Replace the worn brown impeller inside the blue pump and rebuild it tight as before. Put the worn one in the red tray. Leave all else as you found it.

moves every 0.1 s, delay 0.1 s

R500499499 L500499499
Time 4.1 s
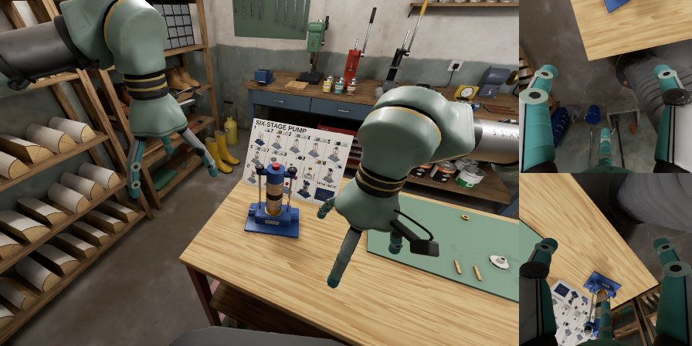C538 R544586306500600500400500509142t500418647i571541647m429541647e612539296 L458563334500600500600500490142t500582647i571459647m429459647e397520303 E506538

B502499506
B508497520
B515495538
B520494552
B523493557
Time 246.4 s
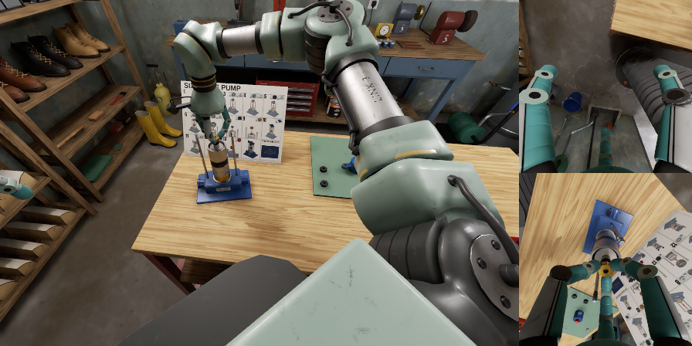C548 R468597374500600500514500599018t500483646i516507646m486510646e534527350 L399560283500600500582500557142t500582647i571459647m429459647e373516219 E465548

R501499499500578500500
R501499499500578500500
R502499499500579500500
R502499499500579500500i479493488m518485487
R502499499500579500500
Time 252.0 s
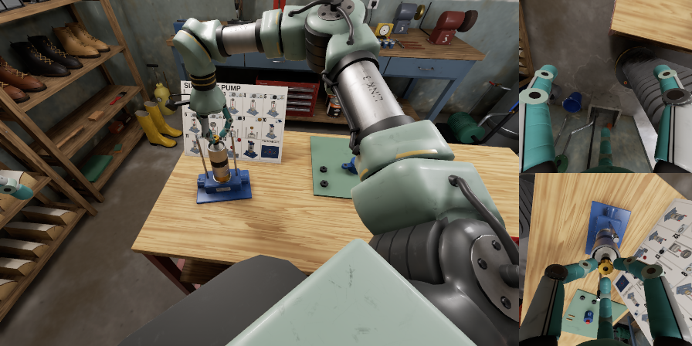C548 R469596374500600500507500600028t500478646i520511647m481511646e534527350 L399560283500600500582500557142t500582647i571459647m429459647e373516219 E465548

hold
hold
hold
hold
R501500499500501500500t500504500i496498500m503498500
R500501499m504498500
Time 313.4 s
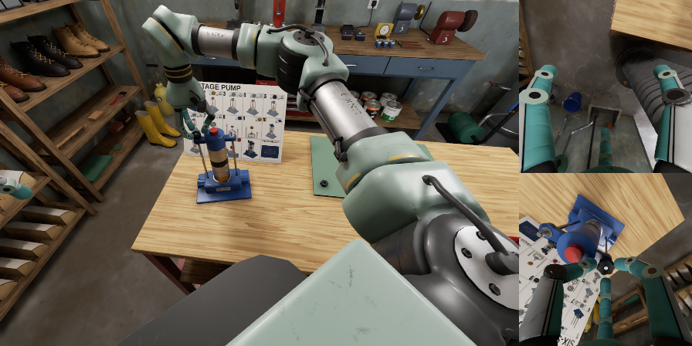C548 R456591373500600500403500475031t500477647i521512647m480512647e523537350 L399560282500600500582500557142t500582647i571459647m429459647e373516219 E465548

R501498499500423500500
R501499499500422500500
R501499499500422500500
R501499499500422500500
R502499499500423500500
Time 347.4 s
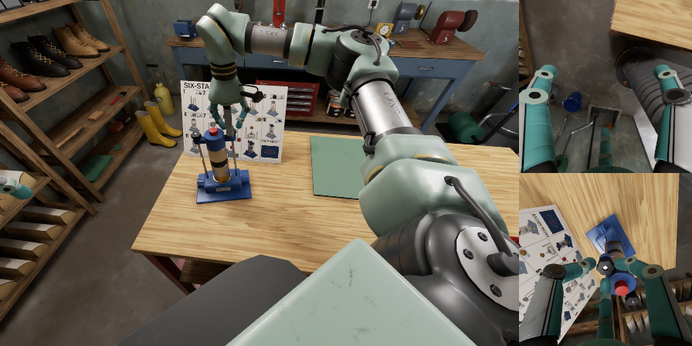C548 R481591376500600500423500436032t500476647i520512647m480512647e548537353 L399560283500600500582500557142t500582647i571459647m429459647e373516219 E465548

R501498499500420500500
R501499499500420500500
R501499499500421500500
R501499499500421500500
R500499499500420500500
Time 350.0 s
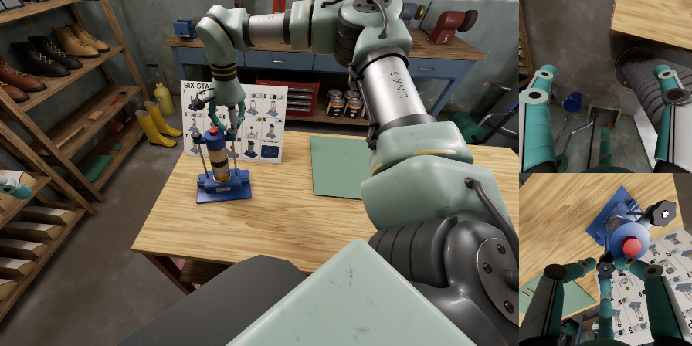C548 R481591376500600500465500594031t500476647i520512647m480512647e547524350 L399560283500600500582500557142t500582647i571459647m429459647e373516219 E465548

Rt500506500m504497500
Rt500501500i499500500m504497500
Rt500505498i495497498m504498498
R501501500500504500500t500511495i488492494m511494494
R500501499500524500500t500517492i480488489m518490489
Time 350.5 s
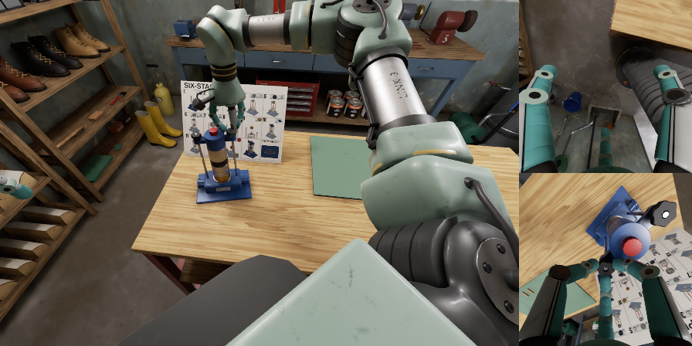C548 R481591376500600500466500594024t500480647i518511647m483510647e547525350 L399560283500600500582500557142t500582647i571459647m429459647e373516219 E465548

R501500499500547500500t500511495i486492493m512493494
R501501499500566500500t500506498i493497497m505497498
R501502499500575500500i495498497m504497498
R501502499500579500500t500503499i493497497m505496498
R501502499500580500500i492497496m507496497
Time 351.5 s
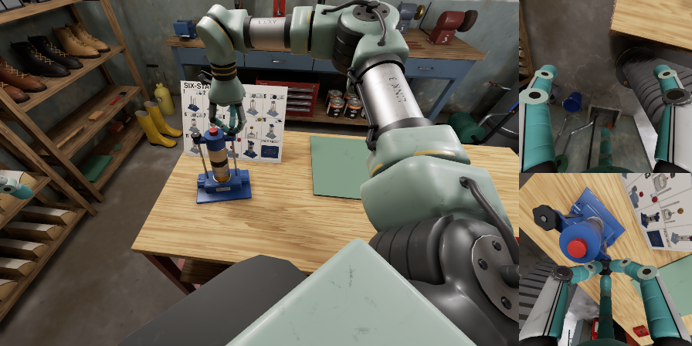C548 R481591377500600500596500527015t500486645i514507646m486509645e547528351 L399560283500600500582500557142t500582647i571459647m429459647e373516219 E465548

R501502498500580500500t500509496i486493492m513492493
R500502498500580500500t500510495i484492491m514491492
R500502499500581500500
R500502499500581500500t500511494i482491490m516490491
R500502499500581500500t500512494i482491489m517490490
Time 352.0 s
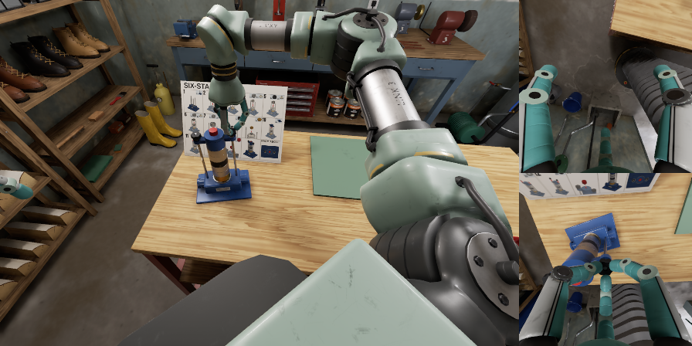C548 R481591376500600500569500428015t500486645i515507646m486509645e548531352 L399560283500600500582500557142t500582647i571459647m429459647e373516219 E465548

R500502499500580500500
R500502499500580500500
R500502499500580500500
R500502499500581500500
R500502499500581500500
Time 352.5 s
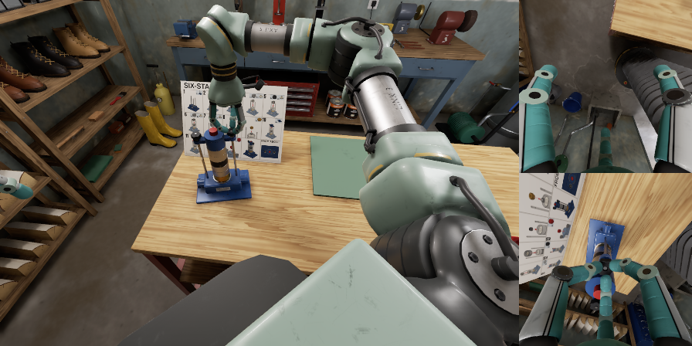C548 R481591376500600500470500405015t500486645i515507646m486509645e548535353 L399560283500600500582500557142t500582647i571459647m429459647e373516219 E465548

R500502499500581500500
R500502499500580500500
R501502499500580500500
R501502499500580500500
R501502499500577500500
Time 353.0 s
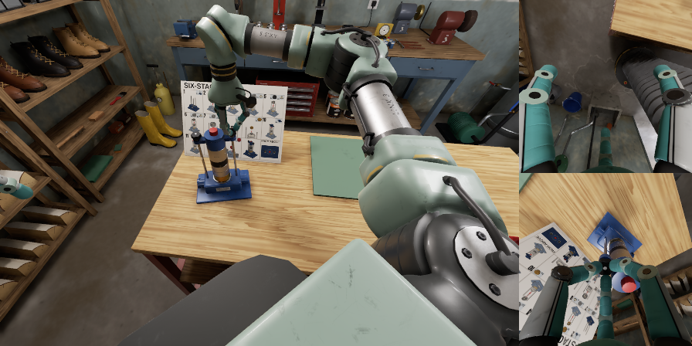C548 R481591376500600500402500481015t500486645i515507646m486509645e548539353 L399560283500600500582500557142t500582647i571459647m429459647e373516219 E465548

R501502499500557500500
R501501499500534500500
hold
hold
hold
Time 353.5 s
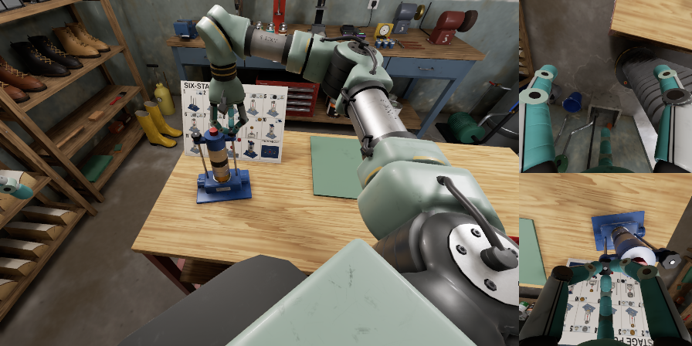C548 R481591376500600500413500549015t500486645i515507646m486509645e547542354 L399560283500600500582500557142t500582647i571459647m429459647e373516219 E465548

hold
R501500499m516490490
R501499499500496500500t500507496i487494493m511493493
R501498499500477500500t500498499i497500498m501498498
R501497499500454500500t500491501i505504501m494503501
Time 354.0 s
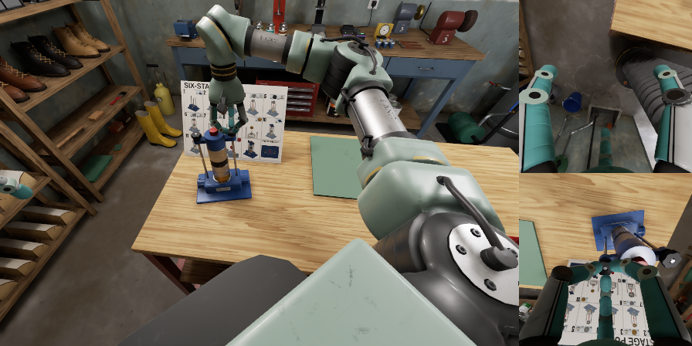C548 R481591376500600500413500549015t500486645i514507646m486508645e548542354 L399560283500600500582500557142t500582647i571459647m429459647e373516219 E465548

R501497499500435500500t500490502i507505501m493504502
R501497499500426500500t500490503
R501498499500422500500t500497501m497502501
R501498499500421500500i501501500
R500498499500421500500
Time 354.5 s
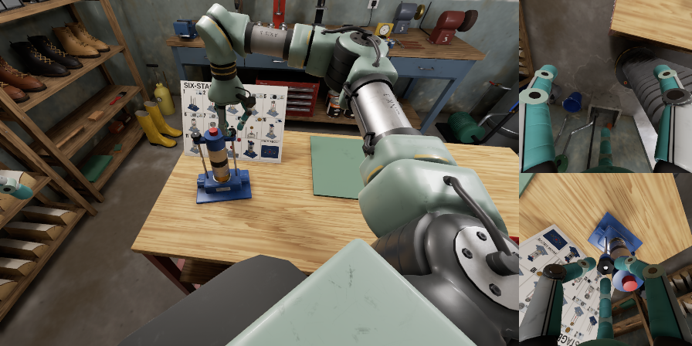C548 R481591376500600500407500464032t500475647i521512646m479512647e548538353 L399560283500600500582500557142t500582647i571459647m429459647e373516219 E465548

R500498499500421500500
R500498498500421500500
R501498499500421500500
R501499499500421500500
R501499499500421500500
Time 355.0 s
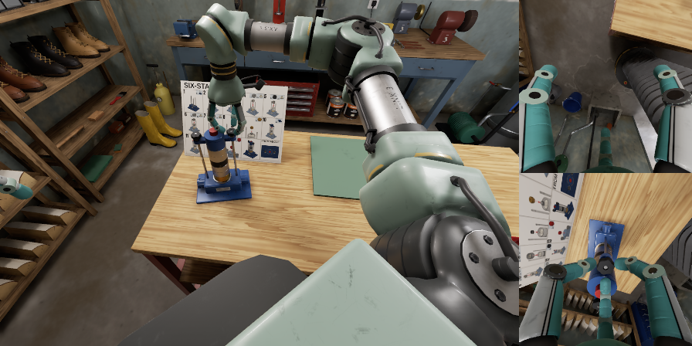C548 R481591376500600500487500401032t500476647i521512646m479512647e548534352 L399560283500600500582500557142t500582647i571459647m429459647e373516219 E465548

R501499498500421500500
R501498499500421500500
R501498499500421500500
R501499499499421500500
R501499499500421500500
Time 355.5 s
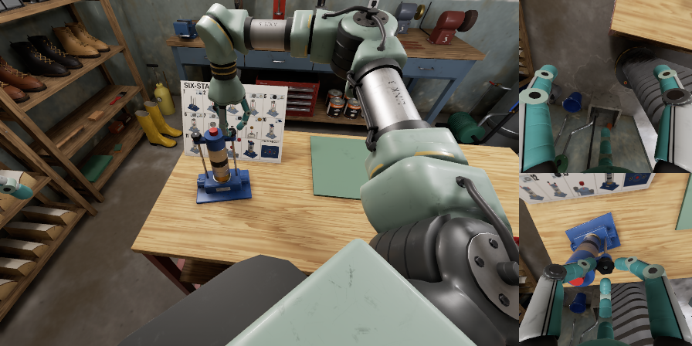C548 R481591376500600500580500440032t500476647i521512646m479512647e548530352 L399560283500600500582500557142t500582647i571459647m429459647e373516219 E465548

R501499498499421500500
R500499499500420500500
R500498499500420500500
R500498499500421501500
R501498498500421500500
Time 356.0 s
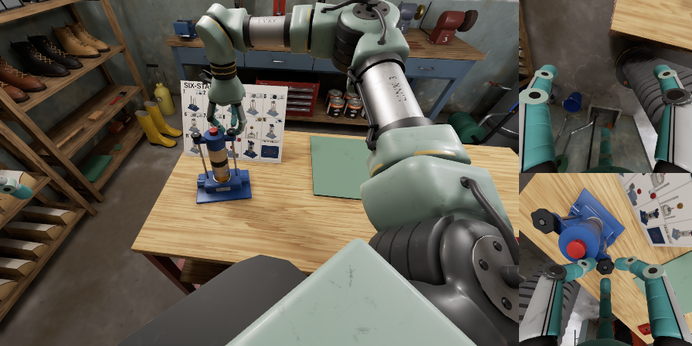C548 R481591376500600500591500542032t500476647i521512646m479512647e547527351 L399560283500600500582500557142t500582647i571459647m429459647e373516219 E465548

R501499498500421500500
R501499499500421500500
R501500499500421500500
R501501499500425500500
R501501499500444500500
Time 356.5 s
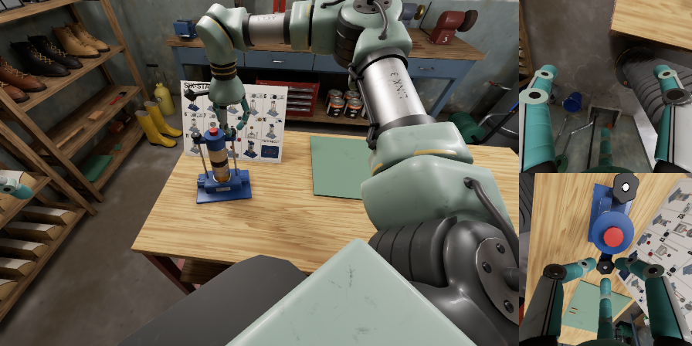C548 R481591376500600500508500600032t500476647i521512646m479512647e547525350 L399560283500600500582500557142t500582647i571459647m429459647e373516219 E465548

hold
R500499499500486500500
hold
hold
hold
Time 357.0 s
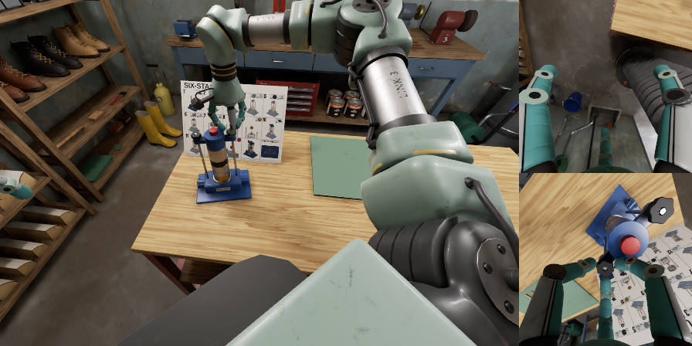C548 R481591376500600500469500595032t500476647i521512646m479512647e547524350 L399560283500600500582500557142t500582647i571459647m429459647e373516219 E465548

R502500498t500505500i497498500m504498500
Ri496498500
R502501499t500505500i496498500m505497500
Rt500503500i496498500m505497500
R501500499t500501500i499499500m501499500
R501500499500504500500t500507497i493496497m507496496
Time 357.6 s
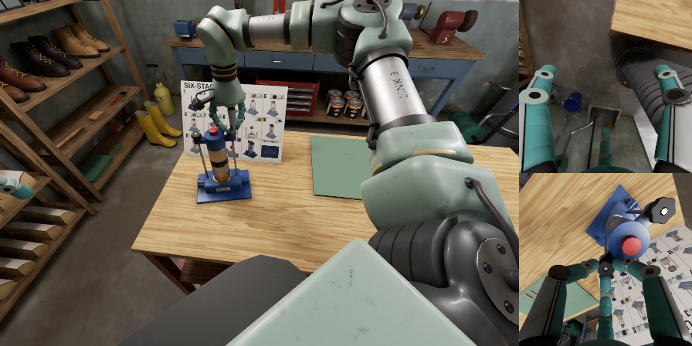C548 R481592376500600500469500595024t500480647i518510647m483510647e547524350 L399560283500600500582500557142t500582647i571459647m429459647e373516219 E465548

R501500499500523500500
R501500499500546500500t500508497i492495496m508495496
R501500499500565500500t500507498i492496497
R501500499500575500500
R501500499500578500500i492497497m506495497
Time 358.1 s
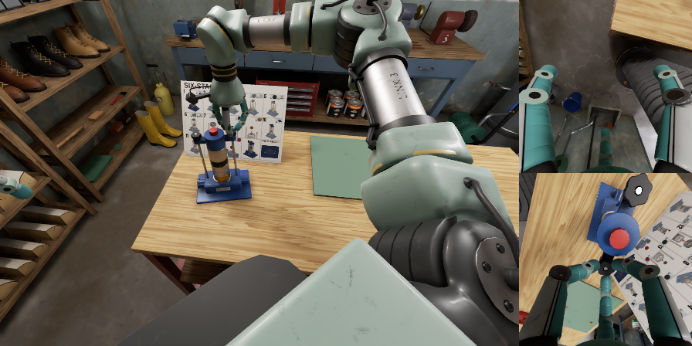C548 R481591376500600500516500599021t500482647i517509646m485509646e547525350 L399560283500600500582500557142t500582647i571459647m429459647e373516219 E465548

R501500499500579500500
R501501499500580500500
R502502499500580500500
R502502499500580500500t500505498i493497497m507496497
R502502499500580500500i492496496m508495496
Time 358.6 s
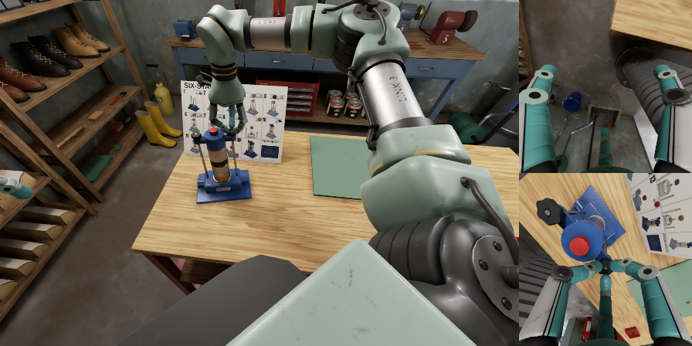C548 R481591376500600500594500535015t500486645i515508645m486508646e548527351 L399560283500600500582500557142t500582647i571459647m429459647e373516219 E465548

R501502499500580500500t500505498i491496496m509494496
R501502499500580500500t500506497i490495495m510494495
R501502499499580500500i489495495m512493494
R501502499499580500500t500507496i487494494
R501501499500580500500t500508496i486494493m513492493
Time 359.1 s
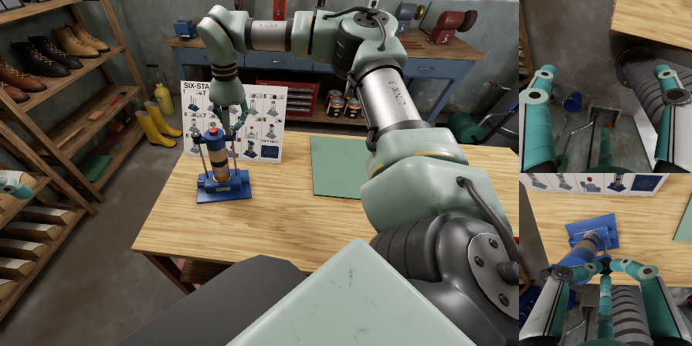C548 R481591376499600500576501435015t500486645i515507646m486508646e548530352 L399560283500600500582500557142t500582647i571459647m429459647e373516219 E465548

R501501499500580499500t500509496m514491492
R501501499500580500500t500510495i484493492m516491491
R501501499500580500500t500511494i483492491m517490490
R501501499500580500500
R501501499500580500500t500513493i481491489m519489488
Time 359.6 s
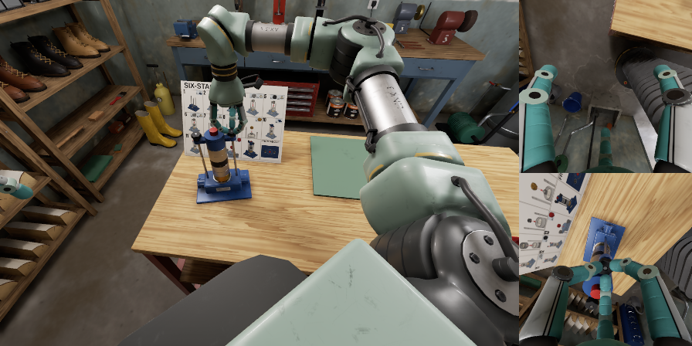C548 R481591376500600500480500402015t500486645i515507646m486508646e548534352 L399560283500600500582500557142t500582647i571459647m429459647e373516219 E465548

R501501499500580500500
R501501499500580500500
R501501499500580500500
R501501499500580500500
R502501499500580500500
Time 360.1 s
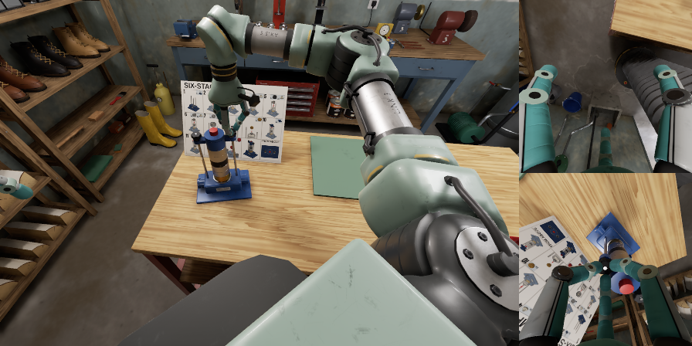C548 R481591376500600500404500471015t500486645i515507646m486508646e548538353 L399560283500600500582500557142t500582647i571459647m429459647e373516219 E465548

R502501499500576500500
R502501499500557500500
hold
hold
hold
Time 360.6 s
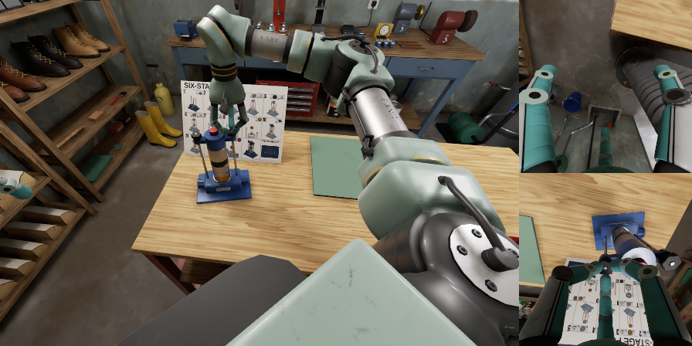C548 R481591376500600500412500547015t500486645i515507646m486508646e548542354 L399560283500600500582500557142t500582647i571459647m429459647e373516219 E465548

hold
hold
R501500499
R501498499500497500500t500507496i487494493m513492493
R501497499500478500500t500498499i497500498m502499498
R501496499500455500500t500491502i504504501m495503501
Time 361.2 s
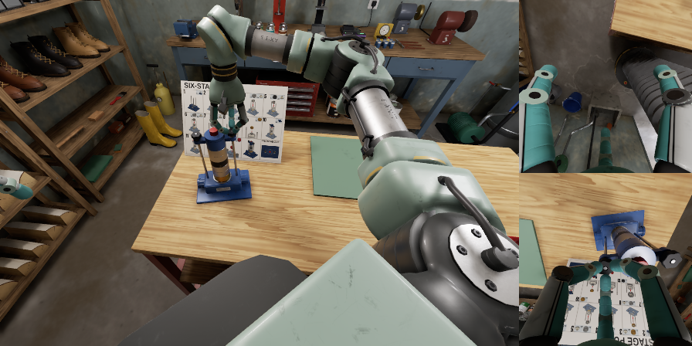C548 R481591376500600500412500548015t500486645i515507646m486508646e548542354 L399560283500600500582500557142t500582647i571459647m429459647e373516219 E465548

R502496499500437500500t500490502i506505501m493505501
R501497498500428500500i507504502
R501498498500425500500i503502501m496502501
R500499498500424500500
R500498499500424500500
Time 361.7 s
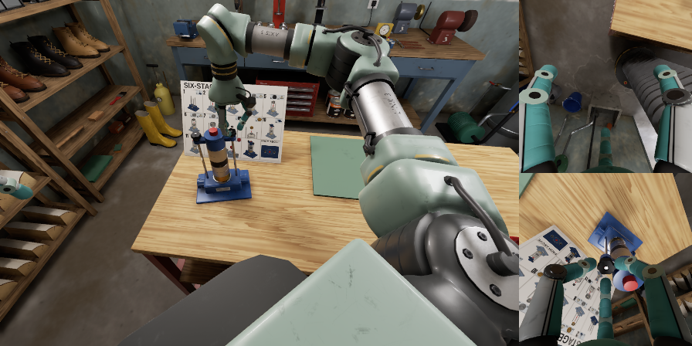C548 R481591376500600500406500466032t500476647i521512647m479512647e548538353 L399560283500600500582500557142t500582647i571459647m429459647e373516219 E465548

R500498499500423500500
R501498499500423500500t500501500
R501499499500423500500
R501499499500424500500
R501498499500424500500
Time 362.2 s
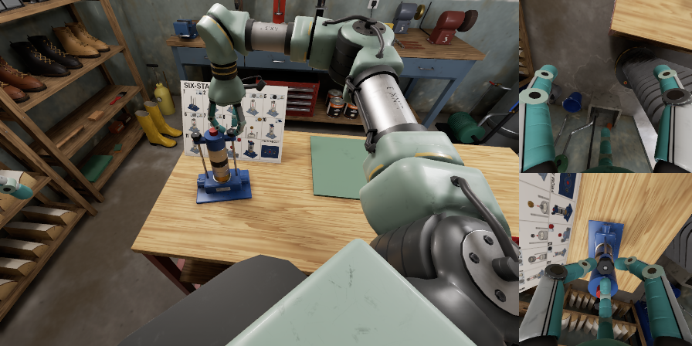C548 R481591376500600500482500402031t500477647i520512647m479512647e548534352 L399560283500600500582500557142t500582647i571459647m429459647e373516219 E465548

R501498499500423500500
R501498498500423500500
R501499499500423501500
R501499498500423501500
R501499499500423501500
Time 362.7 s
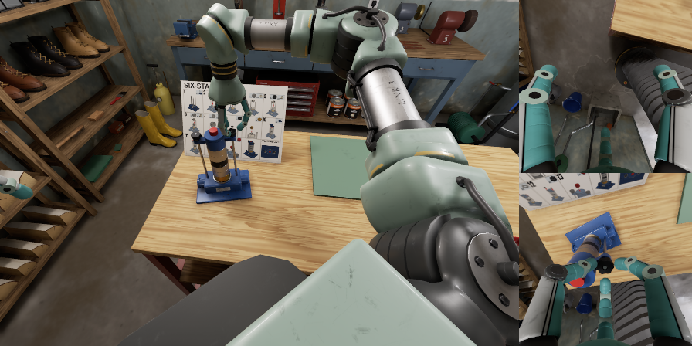C548 R481591376500600500575500434031t500477647i520512647m479512647e548530352 L399560283500600500582500557142t500582647i571459647m429459647e373516219 E465548

R501499499500424500500
R500499499500424500500
R500498499500424500500
R500498499500423500500
R501498498500423500500
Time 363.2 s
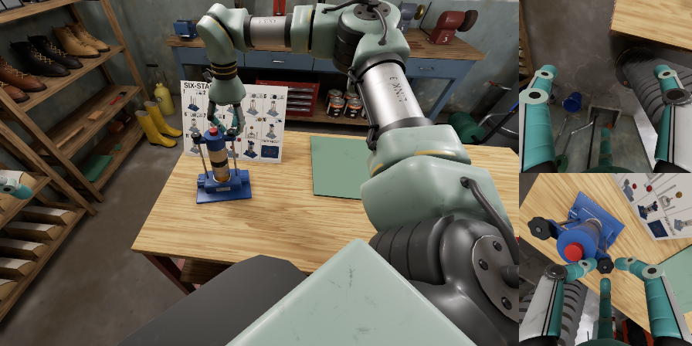C548 R481591376500600500595500530031t500477647i520512647m479512647e548527351 L399560283500600500582500557142t500582647i571459647m429459647e373516219 E465548

R501499498500423500500
R501499498500423500500
R501500499500423500500
R501501499500427500500
R501501499500446500500
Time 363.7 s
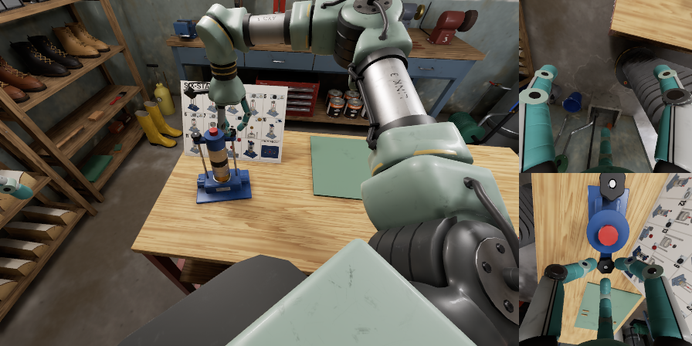C548 R481591376500600500522500598031t500477647i520512647m479512647e547525350 L399560283500600500582500557142t500582647i571459647m429459647e373516219 E465548

hold
R500499499
hold
hold
hold
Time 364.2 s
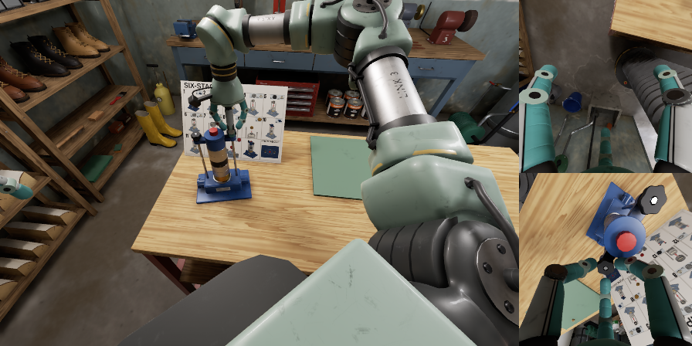C548 R481591376500600500485500599031t500477647i520512647m479512647e547524350 L399560283500600500582500557142t500582647i571459647m429459647e373516219 E465548

R501500499t500505500i496497500m504498500
R501501499t500506500i495497500m505497500
Rt500506500i495497500m505497500
Rt500501500m505497500
Rt500504498i495497498m505497498
R501500499500503500500t500507497i492495496m508495496
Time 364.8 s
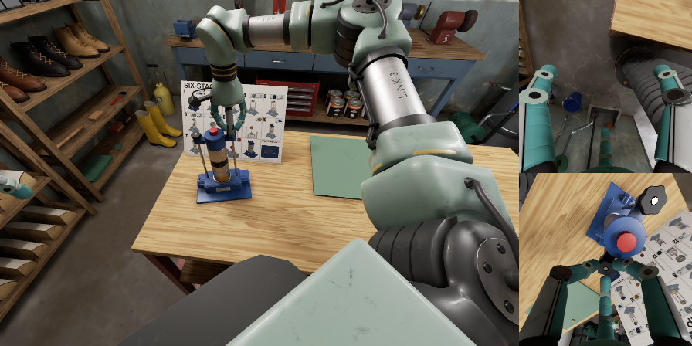C548 R481591376500600500485500599023t500481647i517510648m483510648e547525350 L399560283500600500582500557142t500582647i571459647m429459647e373516219 E465548

R501500499500523500500
R501500499500545500500m507496496
R501500499500563500500
R501501498500572500500t500504498i494497497m506496497
R501501498500576500500t500504498i492496496m507495496
